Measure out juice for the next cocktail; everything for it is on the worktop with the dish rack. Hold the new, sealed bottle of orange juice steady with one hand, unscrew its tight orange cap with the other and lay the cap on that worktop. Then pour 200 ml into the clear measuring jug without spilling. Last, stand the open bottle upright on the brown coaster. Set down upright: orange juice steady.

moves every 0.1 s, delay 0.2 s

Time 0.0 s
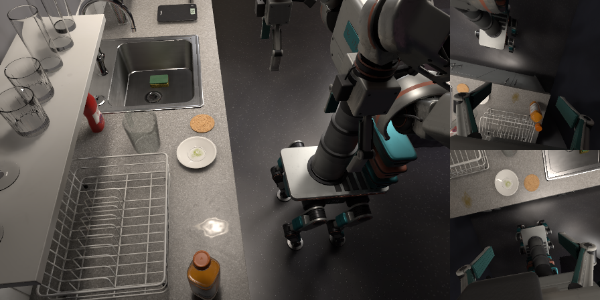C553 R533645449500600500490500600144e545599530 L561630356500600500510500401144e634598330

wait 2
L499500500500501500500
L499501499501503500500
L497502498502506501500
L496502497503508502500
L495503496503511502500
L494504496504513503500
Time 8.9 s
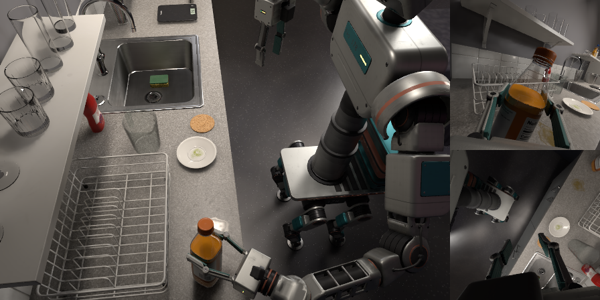C553 R532646449500600500424500435067e539608529 L486707331413500549549500587077e622713328

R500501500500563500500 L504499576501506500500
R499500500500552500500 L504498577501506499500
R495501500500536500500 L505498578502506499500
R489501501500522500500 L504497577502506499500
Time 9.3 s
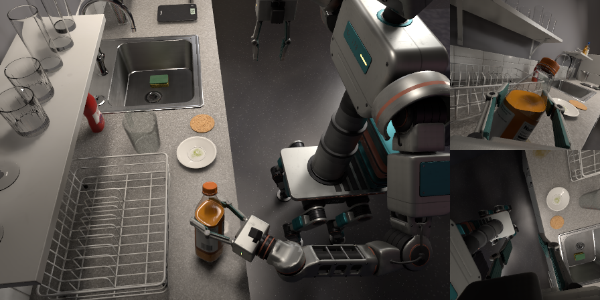C553 R533645449500600500400500505067e537611528 L487706354416501554554502584080e625716330

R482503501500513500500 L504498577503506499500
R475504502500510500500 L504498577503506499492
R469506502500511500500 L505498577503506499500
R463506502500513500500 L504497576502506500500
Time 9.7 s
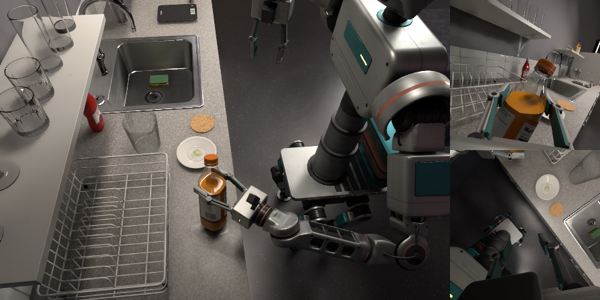C553 R530646449500600500407500538067e537613527 L488705379419501558559502581074e624716330

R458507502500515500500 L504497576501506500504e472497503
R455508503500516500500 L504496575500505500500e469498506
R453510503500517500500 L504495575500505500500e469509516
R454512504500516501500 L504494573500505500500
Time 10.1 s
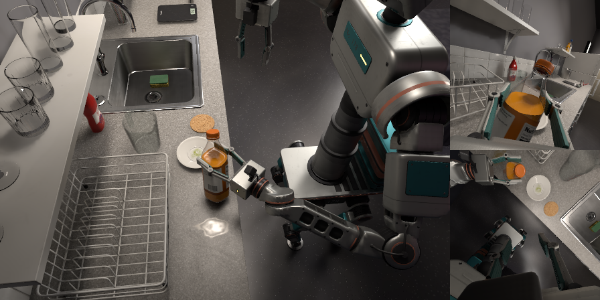C553 R519648450500600500413500550067e536614526 L489704403423500564564500577072e617716331

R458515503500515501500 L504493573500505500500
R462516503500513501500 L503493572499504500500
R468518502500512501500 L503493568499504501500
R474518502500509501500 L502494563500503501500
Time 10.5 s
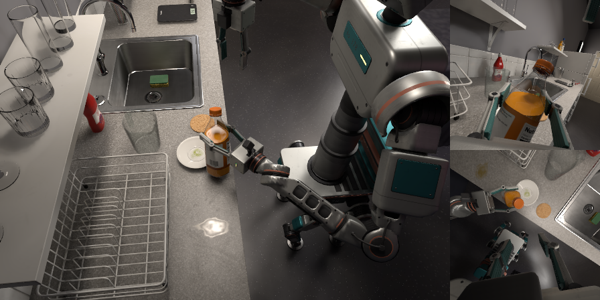C553 R504651451501600500424501564067e536616522 L490704427427500568568499573072e608722338

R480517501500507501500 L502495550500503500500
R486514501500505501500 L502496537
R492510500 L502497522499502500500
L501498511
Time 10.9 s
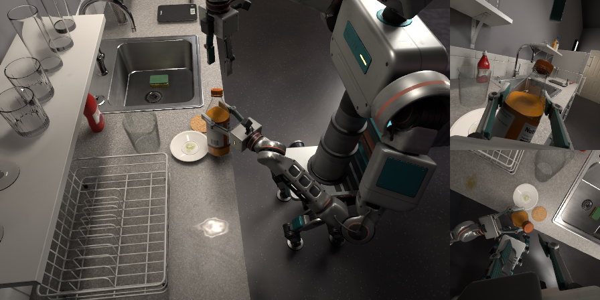C553 R496656451501600500431500572067e535620519 L491703446429500570570500571072e602732356

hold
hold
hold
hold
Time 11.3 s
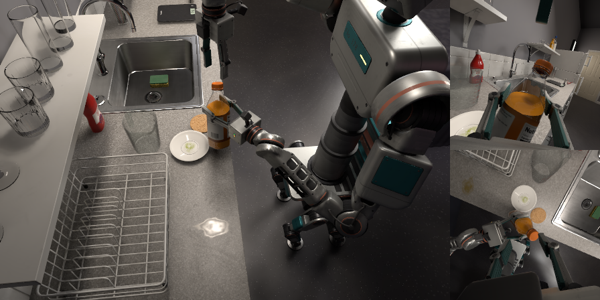C553 R493660451500600500433500575067e534622519 L491702453430499572572499570072e600734360

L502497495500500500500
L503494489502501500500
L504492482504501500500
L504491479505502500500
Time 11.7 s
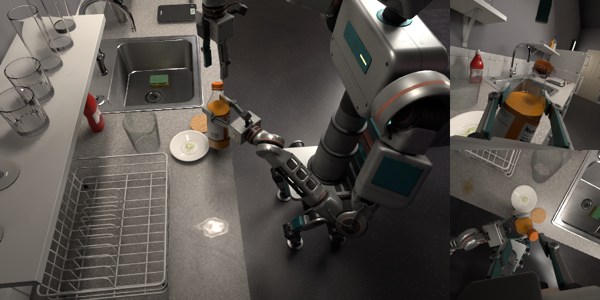C553 R493660451500600500433500575067e534622519 L491702453430499572572500570072e600734360

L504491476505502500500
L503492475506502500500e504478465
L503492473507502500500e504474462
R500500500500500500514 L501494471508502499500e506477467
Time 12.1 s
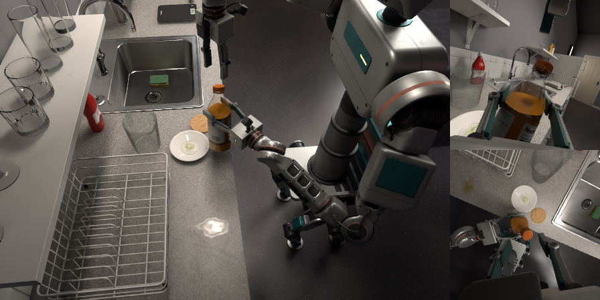C553 R493660451500600500433500575067e534622519 L492700447432495573573495568072e602730353

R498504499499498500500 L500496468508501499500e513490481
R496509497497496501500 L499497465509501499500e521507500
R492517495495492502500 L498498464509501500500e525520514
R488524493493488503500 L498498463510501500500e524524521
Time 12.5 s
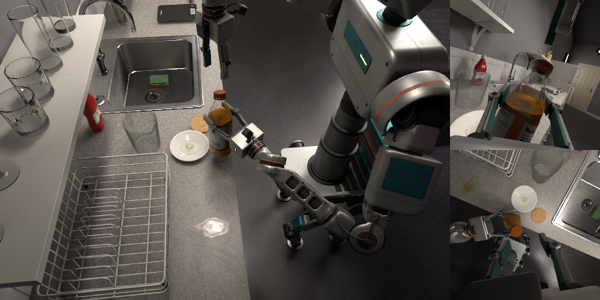C553 R493660451500600500433500574071e534622519 L493698440433490574574490566072e604724343

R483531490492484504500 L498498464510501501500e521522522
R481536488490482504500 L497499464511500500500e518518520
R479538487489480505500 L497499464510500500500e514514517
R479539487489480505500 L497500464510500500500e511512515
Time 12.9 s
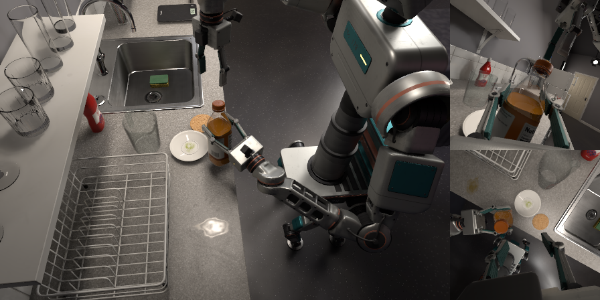C553 R489666449498600494425503566081e531628522 L493698427434482573575482564072e612730348

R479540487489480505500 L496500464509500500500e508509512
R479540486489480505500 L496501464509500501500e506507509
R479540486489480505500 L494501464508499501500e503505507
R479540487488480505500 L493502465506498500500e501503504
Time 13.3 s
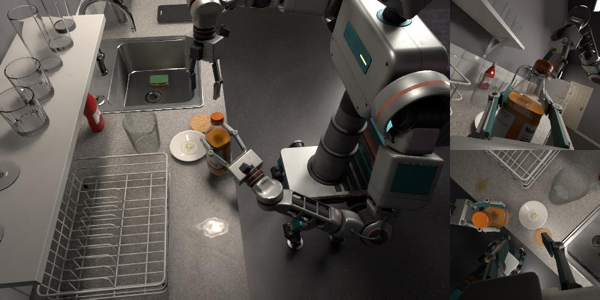C553 R483679445496598482412505548081e527640525 L492699415434474571575475561072e616734353

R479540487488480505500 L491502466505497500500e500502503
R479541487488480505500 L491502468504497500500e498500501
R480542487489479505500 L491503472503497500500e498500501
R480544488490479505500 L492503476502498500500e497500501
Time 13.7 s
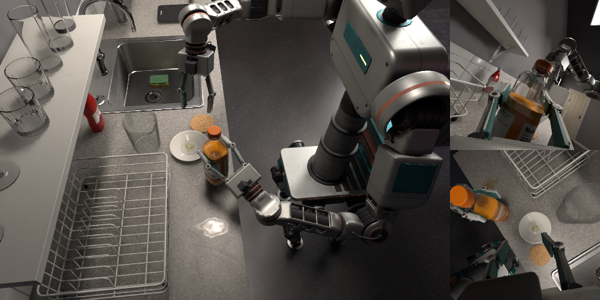C553 R476692440497595469404505526081e525651527 L490700403433468567574471560072e616736355

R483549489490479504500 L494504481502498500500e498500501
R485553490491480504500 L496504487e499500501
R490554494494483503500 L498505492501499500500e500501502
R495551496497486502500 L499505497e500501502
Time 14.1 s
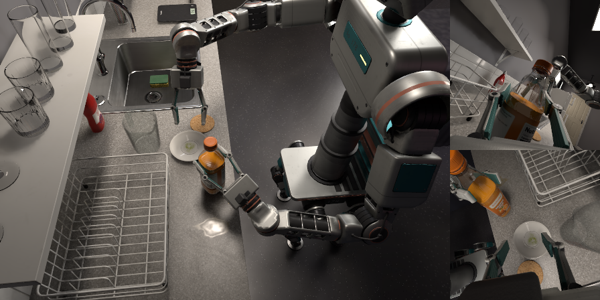C553 R469706436501591458400503502081e526661524 L487701395432466565573469561072e615736355

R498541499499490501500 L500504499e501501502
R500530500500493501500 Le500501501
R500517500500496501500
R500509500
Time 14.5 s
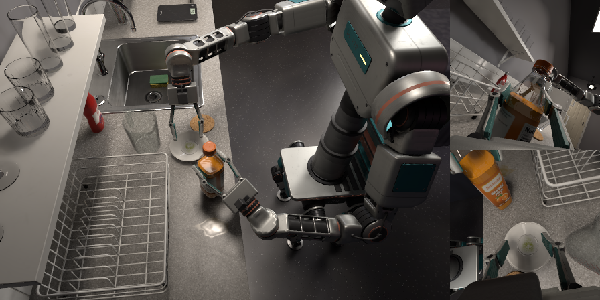C553 R467722434508588454401501485081e528668517 L486703393431466564572469562072e615736356

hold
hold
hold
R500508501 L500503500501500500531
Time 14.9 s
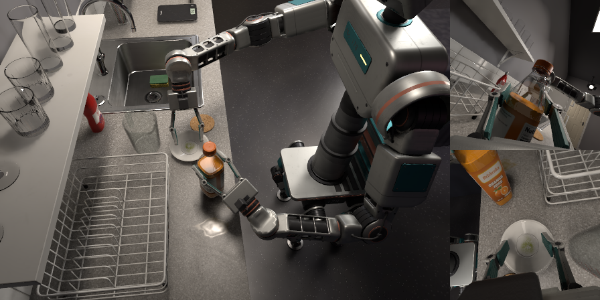C553 R467727434509588454402500481081e529669515 L486703393431466564572469562072e615736356

R500515501
R500522501
R500523501 L499501501
R500520501
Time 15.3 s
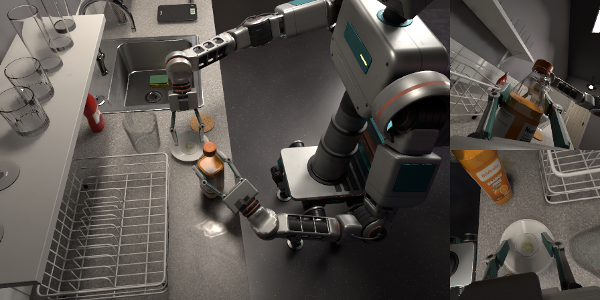C553 R467728434509588454402500481081e529670515 L487703392431465564572469562078e615736356

R500515500
R500509499500503500500 L500500500
R502506498500506500500 L500500500499500500500
R503506496500511500500 L500502500497500500500
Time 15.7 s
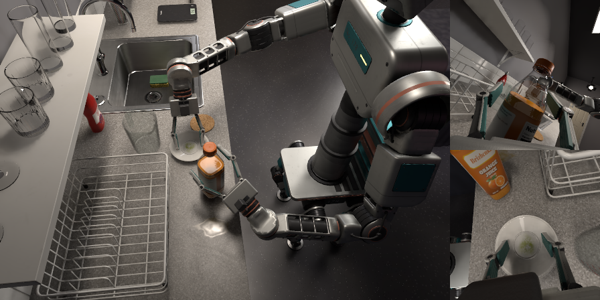C553 R467735435509588454402500481081e530673514 L486704393431465563572469561104e615736357

R505505494500514500500 L500505500495500500500
R507505493500517500500 L501508500491501500500
R507505492500519500500 L501511500487501499500
R507505492500520499500 L501513500483501499500
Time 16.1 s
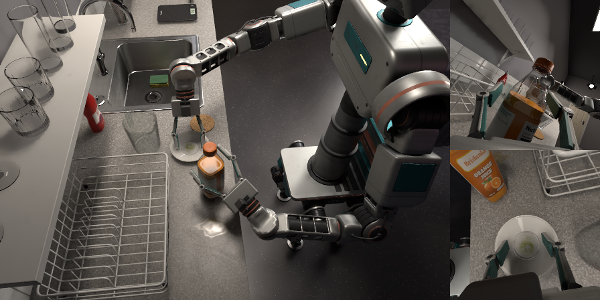C553 R468735434504588453400500490081e529676519 L487704393431466564572470562104e615736356

R507505492500520499500e503518513 L501514500481501500500
R507505491500520499500 L502515500480502500500
R507505491500520500500 L502516500480502500500
R507505492500520500500 L502515500481502500500
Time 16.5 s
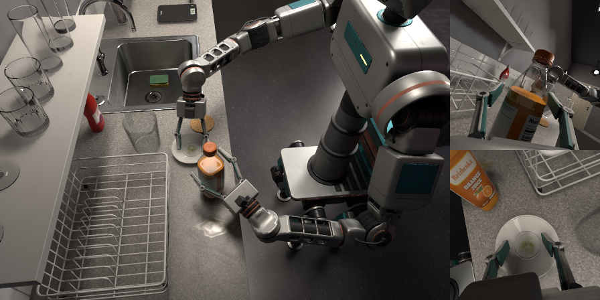C553 R470735432495588454401500511080e529681525 L487708393432478569573480565104e616732349

R507505492500520500500 L501514500483501500500
R507505492500520500500 L501512500486501500500
R507504492500519500500 L501508500490501499500
R506504494500516500500 L501505500494501499500
